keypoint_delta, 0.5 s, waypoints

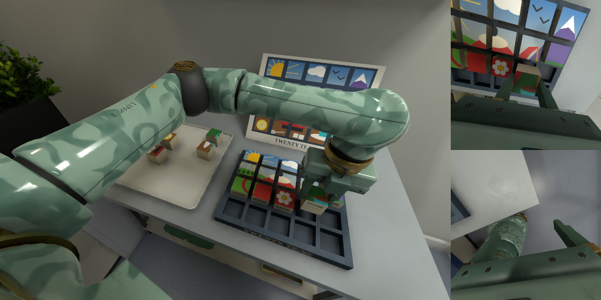R 366 371 -30, 0 100 0, 87 0 -50, 110. L 207 355 206, 0 100 0, 94 0 -35, 45. Base. Head 30 45. Camera 450, 0 71 71, 100 0 0

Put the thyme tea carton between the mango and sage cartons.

R500500500 L498530499497500501505500497
